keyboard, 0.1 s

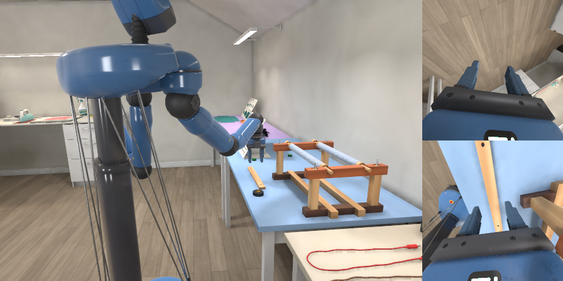R 229 447 1407, 0 100 0, 100 0 6, 54. L -610 401 1513, -38 85 36, -83 -49 28, 60. Base. Camera 1371, -1 23 97, 100 3 0

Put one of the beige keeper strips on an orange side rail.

R> f6
